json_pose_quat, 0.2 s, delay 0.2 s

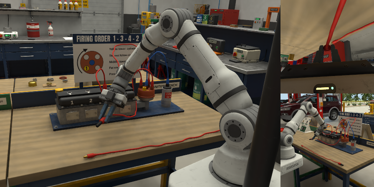R 582 191 104, -26 61 -75, -87 -49 -10, 20. Base. Camera -302 648 559, 77 -56 -32, -58 -82 4
{"arm": {"position": [0.582, 0.191, 0.104], "rotation": [0.217, -0.817, 0.456, 0.280], "gripper": 0.020}, "base": [0.000, 0.000, 0.000]}

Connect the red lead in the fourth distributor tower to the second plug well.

{"arm": {"position": [0.608, 0.187, 0.147], "rotation": [0.172, -0.888, 0.394, 0.164], "gripper": 0.000}}
